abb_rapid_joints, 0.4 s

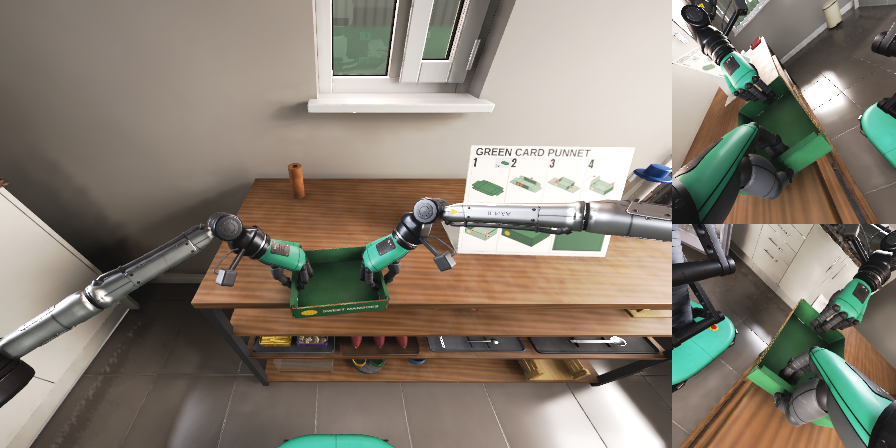R joints 100 44 -116 97 -62 48 120, 454 -109 31, 1 -12 -99, -13 98 -13, 4, tips 16 38 122, 23 57 124, 5 57 123, -9 41 58, -21 40 52. L joints 48 48 -54 103 85 -64 -45, 452 101 29, 1 -2 -100, -11 99 -2, 3, tips 15 -38 123, 24 -56 124, 6 -56 123, -10 -43 56, -22 -42 51. Torso joints 248. Base. Head 0 35. Camera 140 0 507, 74 0 -67, 0 -100 0
T_ROB_R: MoveAbsJ [100.5,44.2,-115.7,97.1,-62.0,48.4,119.6], vmax, fine, tool0;
T_ROB_R: g_MoveTo 4.1;
T_ROB_R: Set_thumb [15.7,37.8,121.8];
T_ROB_R: Set_index [22.8,57.1,123.9];
T_ROB_R: Set_middle [5.4,56.7,122.9];
T_ROB_R: Set_ring [-9.5,40.9,57.7];
T_ROB_R: Set_little [-21.2,39.9,52.4];
T_ROB_L: MoveAbsJ [48.3,47.6,-53.5,102.8,85.4,-64.4,-45.2], vmax, fine, tool0;
T_ROB_L: g_MoveTo 3.4;
T_ROB_L: Set_thumb [15.0,-37.8,122.8];
T_ROB_L: Set_index [23.6,-56.1,123.9];
T_ROB_L: Set_middle [5.8,-56.3,123.4];
T_ROB_L: Set_ring [-10.3,-43.2,56.0];
T_ROB_L: Set_little [-22.1,-42.1,51.1];
Set_torso [248.0];
Set_base [0.0,0.0,0.0];
Set_head [0.0,35.0];

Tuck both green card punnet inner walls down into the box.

T_ROB_R: MoveAbsJ [91.9,49.9,-108.1,94.0,-50.1,48.8,103.7], vmax, fine, tool0;
T_ROB_R: g_MoveTo 0.0;
T_ROB_R: Set_thumb [17.8,65.0,108.7];
T_ROB_R: Set_index [21.1,43.0,117.8];
T_ROB_R: Set_middle [5.5,46.2,117.9];
T_ROB_R: Set_ring [-10.5,41.8,55.9];
T_ROB_R: Set_little [-21.1,40.7,51.5];
T_ROB_L: MoveAbsJ [48.2,47.4,-53.6,102.8,85.4,-64.3,-45.3], vmax, fine, tool0;
T_ROB_L: g_MoveTo 0.0;
T_ROB_L: Set_thumb [17.8,-64.9,109.9];
T_ROB_L: Set_index [20.7,-43.5,118.3];
T_ROB_L: Set_middle [5.2,-44.3,116.5];
T_ROB_L: Set_ring [-10.7,-42.6,55.4];
T_ROB_L: Set_little [-21.7,-42.1,51.1];
